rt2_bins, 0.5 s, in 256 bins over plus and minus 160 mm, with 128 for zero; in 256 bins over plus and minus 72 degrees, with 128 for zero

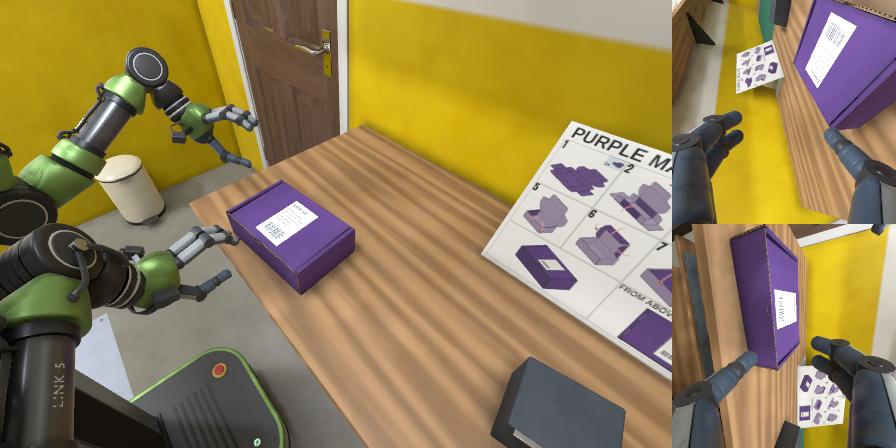R 298 -60 953, 90 16 -41, 40 7 91, 59, tips 0 -39 145, 12 37 146, -12 38 146. L 467 154 1010, 55 -77 -33, -19 27 -94, 89, tips 0 53 146, 12 -53 147, -12 -53 147. Base. Camera 247 -448 1371, 42 56 -71, 78 -63 -3

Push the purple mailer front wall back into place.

1 128 128 128 128 128 128 134 128 128 128 128 128 128 128 128 128 128 128 128 128 128 128 74 128 128 128 128 128 128 128 128 128 128 128 128
